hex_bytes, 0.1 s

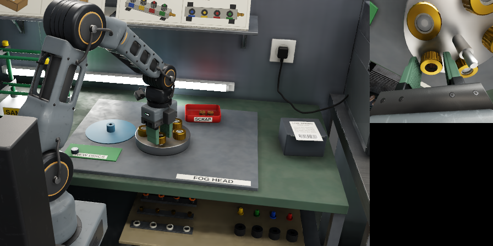R -58 631 1119, 0 100 0, 64 0 77, 43. Base. Camera 698, 1 47 88, 100 -3 0

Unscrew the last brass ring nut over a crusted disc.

8018008007FA7F2ACA8A9800800800
